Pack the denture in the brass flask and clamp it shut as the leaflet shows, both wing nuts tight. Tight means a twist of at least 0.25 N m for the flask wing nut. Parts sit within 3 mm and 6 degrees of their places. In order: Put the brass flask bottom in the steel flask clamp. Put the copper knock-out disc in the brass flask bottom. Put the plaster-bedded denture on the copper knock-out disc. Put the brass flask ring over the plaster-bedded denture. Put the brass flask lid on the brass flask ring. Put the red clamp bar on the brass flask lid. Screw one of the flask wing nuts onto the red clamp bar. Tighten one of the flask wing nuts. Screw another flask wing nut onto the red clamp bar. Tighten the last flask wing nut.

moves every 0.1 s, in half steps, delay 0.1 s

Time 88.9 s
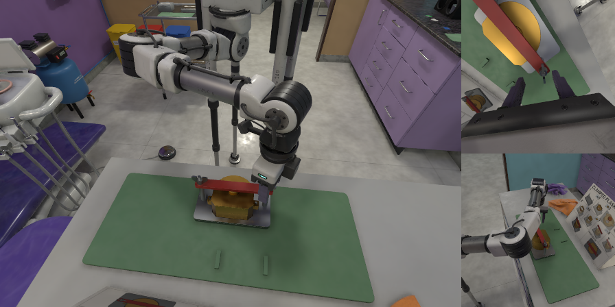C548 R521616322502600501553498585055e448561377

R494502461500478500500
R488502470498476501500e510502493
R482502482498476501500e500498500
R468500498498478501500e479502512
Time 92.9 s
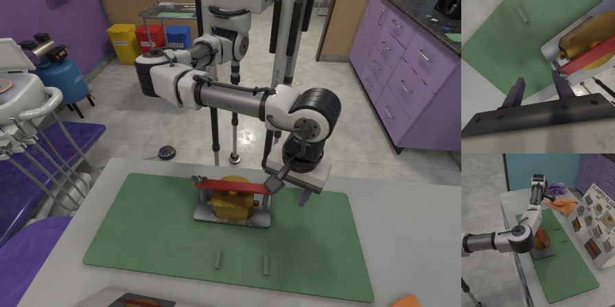C548 R529616318502600501412501547055e456568370

R466500517500476500500
R473500522498476501500
R484500528498478501500
R500500547500478500500
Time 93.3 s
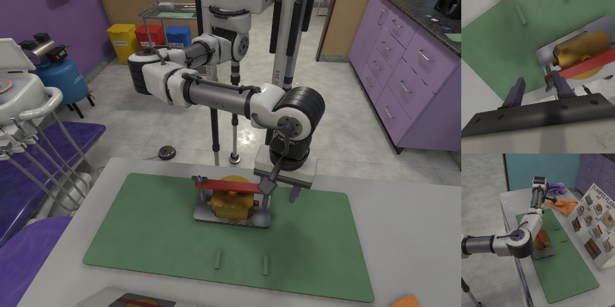C548 R524616320502600501405501531055e451569373

R512500561502476499500
R516500552503476501500
R518500533501478502500e502498499
R528500516500478500500e515496490
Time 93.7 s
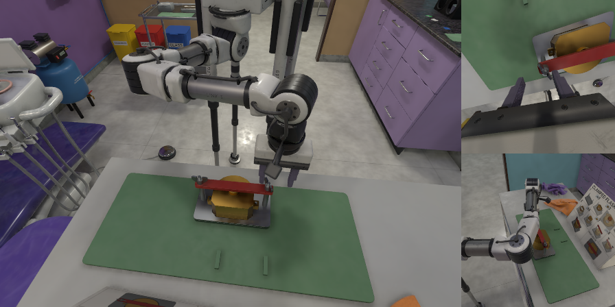C548 R525616330502600501401501515055e447570375

R537500508502478499500e523496487
R534500501502478499500
R525500492500478500500
R514500469499478498500
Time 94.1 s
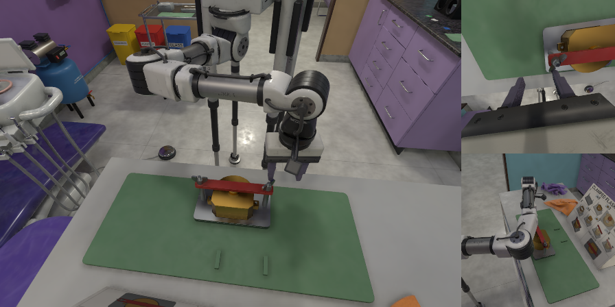C548 R531616332501600501400501499056e451569373

R508500452499476498500
R500500458500476500500
R490502476500478500500
R475502490500478500500
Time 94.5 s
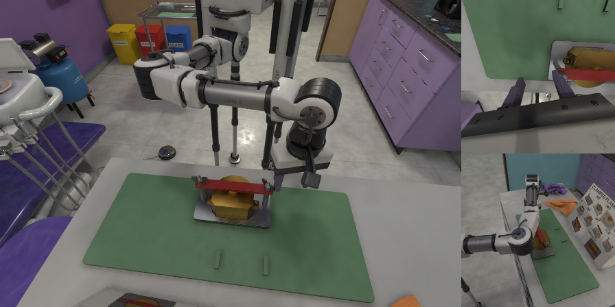C548 R533616325501600501402502483055e456570370

R462500494497478499500
R463502502498478501500e472498516
R471502510500478500500e476498514
R477500522500476500500e476502514
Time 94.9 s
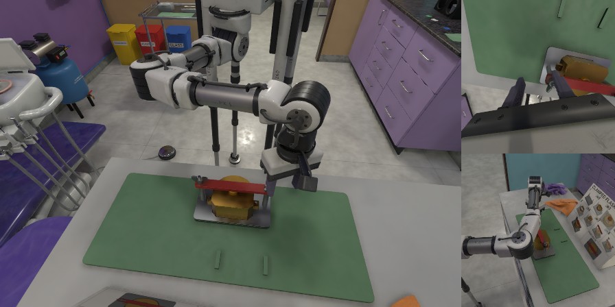C548 R527616324502600501405502468055e452571372

R475500526500478500469e469502519
R474504515500486500500
R473506500
R483504493
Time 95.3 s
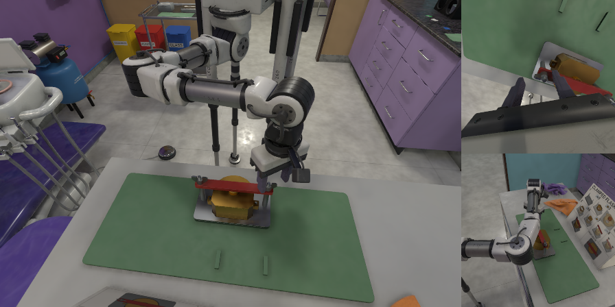C548 R522617328502600501411502454055e446572376

hold
hold
hold
hold
